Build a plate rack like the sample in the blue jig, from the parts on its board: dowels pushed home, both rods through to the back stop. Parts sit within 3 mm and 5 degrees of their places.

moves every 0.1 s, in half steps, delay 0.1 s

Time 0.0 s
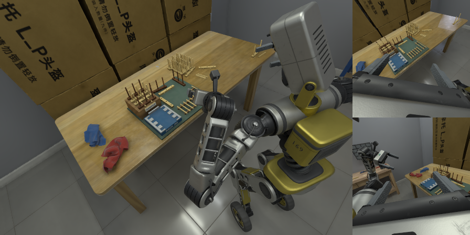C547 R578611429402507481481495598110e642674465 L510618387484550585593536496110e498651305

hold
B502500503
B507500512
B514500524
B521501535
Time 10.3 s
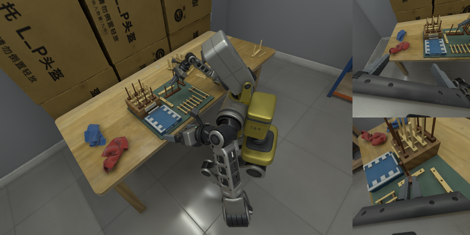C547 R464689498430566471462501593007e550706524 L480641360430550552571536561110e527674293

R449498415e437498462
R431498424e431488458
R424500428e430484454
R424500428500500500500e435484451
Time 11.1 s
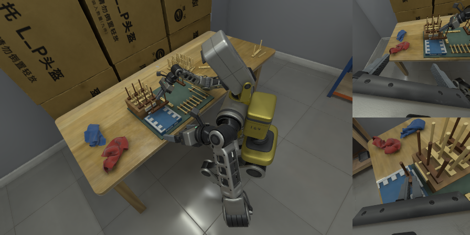C547 R439688465432566468459501591007e525701506 L480641360430550551570536561110e527674293

R479518483
hold
hold
hold
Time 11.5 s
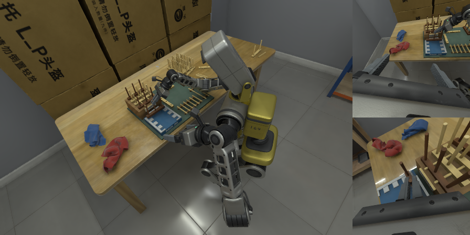C547 R434691460431565468459501591007e522701502 L480641360430550551571536561110e527674293

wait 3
R500504502
R500508502
R500510500
R502508500
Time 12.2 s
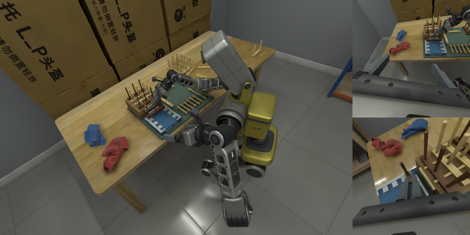C547 R434693461431565468459501591007e523702503 L480641360430550551571536561110e527674293

R502504502
R503500503
R502500500
R500504500502500498500
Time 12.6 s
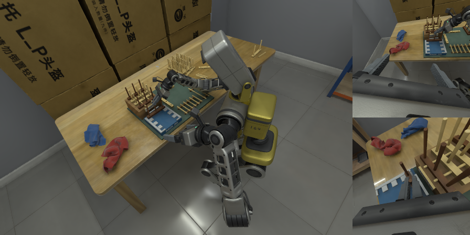C547 R435693461431565468459501591007e523702503 L480641360430550551571536561110e527674293

R498506500505500497500
R497506497505500495500
R497506497503500495500
R498506498503500497500
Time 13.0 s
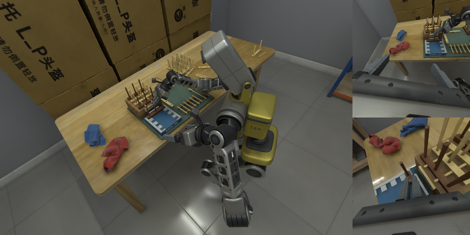C547 R434695461433568470459500591007e523702502 L480641360430550551571536561110e528674293

hold
hold
hold
R500502500500500498527
hold
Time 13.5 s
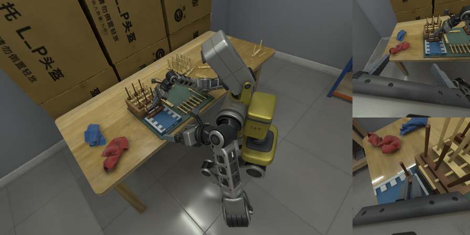C547 R434695460433568470459500591007e522701502 L480641360430550551571536561110e527674293

hold
hold
hold
hold
R516470512500502502510
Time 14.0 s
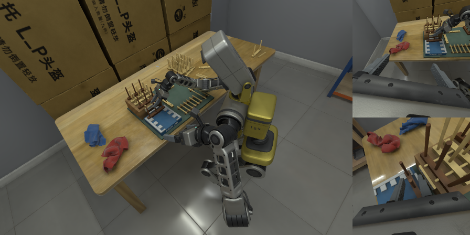C547 R434695460434569471459500591034e522701502 L480641360430550551570536561110e527674293

R533446528500506502500
R538454549500518500500e509492523
R533480566500532498500
R527496575500538500500
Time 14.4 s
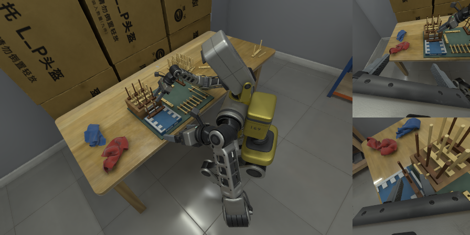C547 R440687468431568477468500595044e523699506 L480641360430549552571536561110e527674293

R525500575500538500500
R525500573500536500500
R527502573500536500500e530492539
R529504576500538500500e535484546
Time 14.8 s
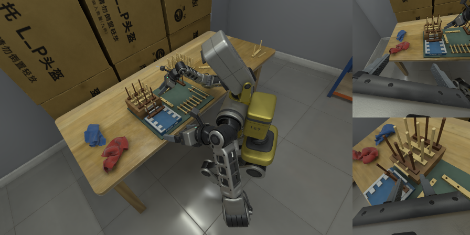C547 R446687484427568497496500600044e529700512 L480641360430550552571536561110e527674293

R532504579500538498500e536476549
R534504577500536498500e542470552
R534504577500536500500e541474546
R536506578500538500500e544476542
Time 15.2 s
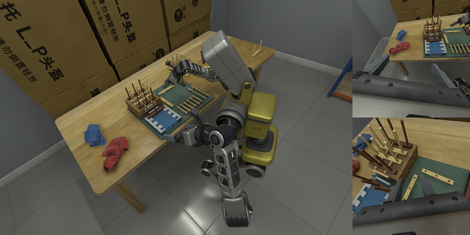C547 R453688501429569518524500597044e537696522 L480641360430550552571536561110e527674293

R538506578500538500500e541476536
R538506580500536500500e542474534
R538508580500536500500e541476529
R538506580500538500500e539470529
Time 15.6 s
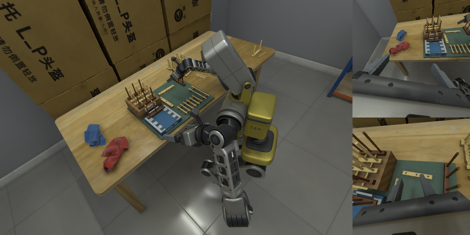C547 R462689518437568536550500587044e547691531 L480641360430549552571536561110e527674293

R538506578500538500500e536472524
R538508578500538498500e534472522
R538506578500536498500e531476517
R537506574500534500500e530478515
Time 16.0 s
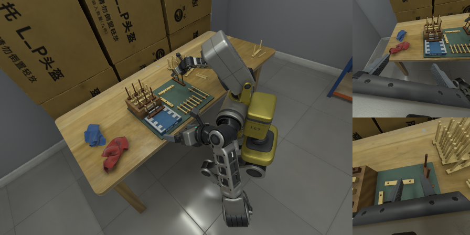C547 R470690535450568553572500569044e555685536 L480641360430550552571536561110e527674293

R533506565500530500500e522478511
R520502539500518500500e513484507
hold
R500500500
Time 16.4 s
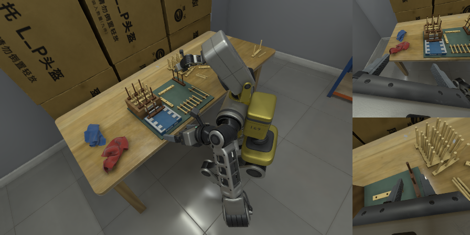C547 R476691547460568561583500555044e560680538 L480641360430549551570536561110e527674293

hold
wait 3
R492522508
R486544517500502500500
R485554523
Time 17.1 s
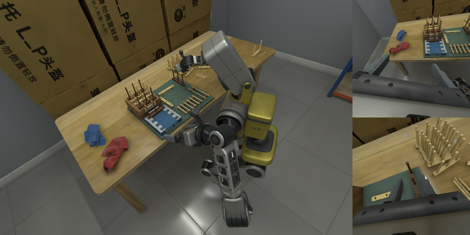C547 R475694548460568561583500555044e560681538 L480641360430550552571536561110e527674293

R485546521502500500500
R491528512
R497510503
hold
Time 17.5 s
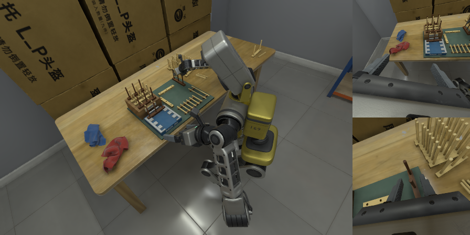C547 R472702551460568562584500555044e561684538 L480641360430550551571536561110e527674293

hold
R500500500500500500460
R500500500500500500460
R500500500500500500468
hold
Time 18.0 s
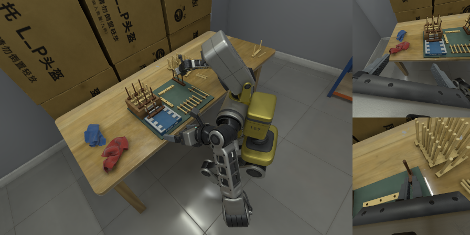C547 R472702551460568562584500555008e561684538 L480641360430550551571536561110e527674293

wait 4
R501470488500494500500
R501444469500486500500
R501454447500476500500
R501480429500466500500
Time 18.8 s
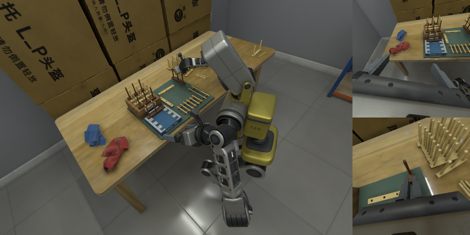C547 R472696548457568559581500559008e560682538 L480641360430550551570536561110e527674293

R503494421500462500500
R503494419500462500500
R504494417500462502500
R502494416500462502500
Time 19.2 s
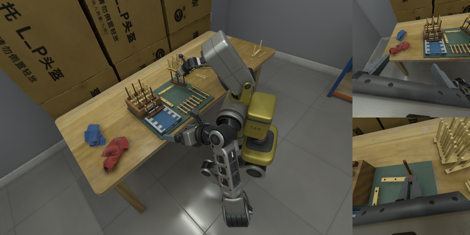C547 R473693532443568546562499578008e563682539 L480641360430550551571536561110e527674293

R501494418500462502500
R503494419500462500500
R504494417500462500500e500498502
R502494416500462502500e492494498
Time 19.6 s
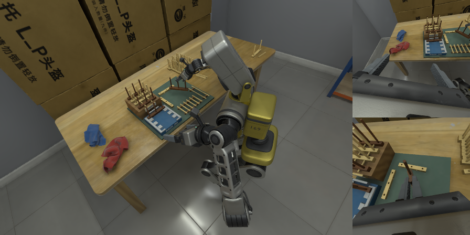C547 R473692514431567528538500593008e564682539 L480641360430550551571536561110e527674293

R503494419500462502500
R503494419500462502500
R504494417500462502500
R504494417500462500500
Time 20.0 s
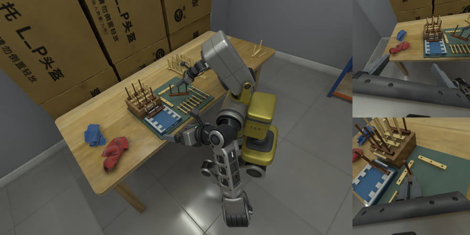C547 R474691496425566508510500599008e562682539 L480641360430550551570536561110e527674293

R504494417500462500500
R504494417498462502500
R506494417498462502500
R506494417500462502500
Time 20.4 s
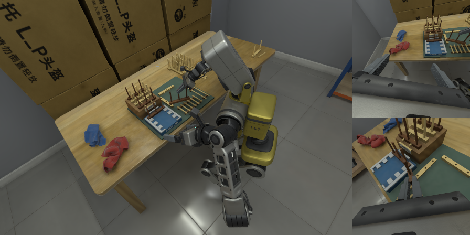C547 R475689478426566486481500598008e556683537 L480641360430550551570536561110e527674293

R502494416500462500500
R496494413500464500500
R481496408500468502500
R461498406498474502500e422496454
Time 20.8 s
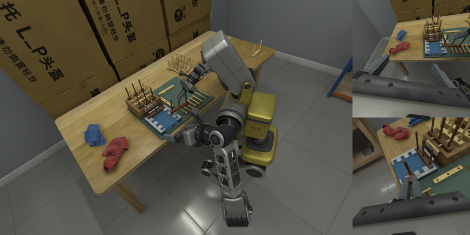C547 R475688459433565466455500589008e546685532 L480641360430550551570536561110e527674293

R441498413498484500500e418494445
R433502424
R441514442
R457522462
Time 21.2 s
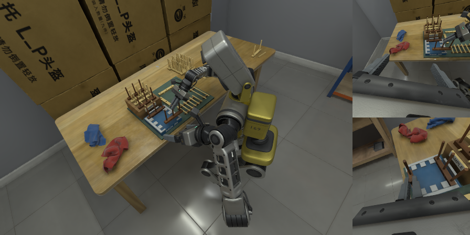C547 R463688440438565456443501582008e529684521 L480641360430550551570536561110e527674293

R477516483
hold
hold
hold
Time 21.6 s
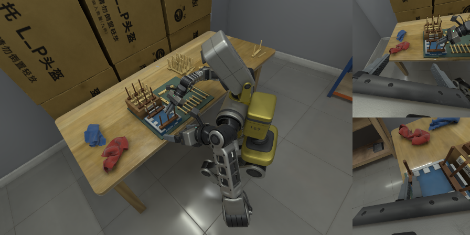C547 R458691435437565457444501583008e524686516 L480641360430550551571536561110e527674293

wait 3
R500504500
R500508502502500502500
R500508502
R502506500
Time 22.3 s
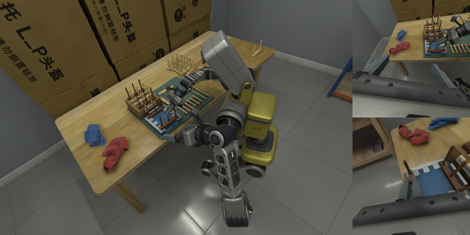C547 R458692435437565457444500583008e525686516 L480641360430550551571536561110e527674293

R502506500
R503504503
R502502502500500498500
R500504500
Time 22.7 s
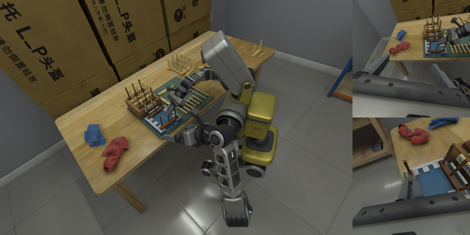C547 R458693435437564457444500583008e525687516 L480641360430550551571536561110e527674293

R498506500503500495500
R498506498505500495500
R498506498505500495500
R498506500
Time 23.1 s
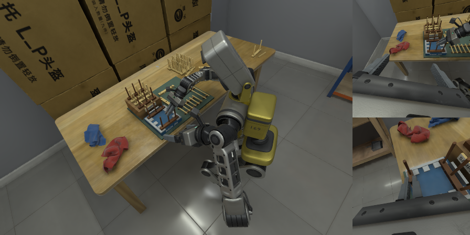C547 R458694435438567458444500583008e524686516 L480641360430550551570536561110e527674293

R498504500502500498500
hold
hold
R500502502500500500526
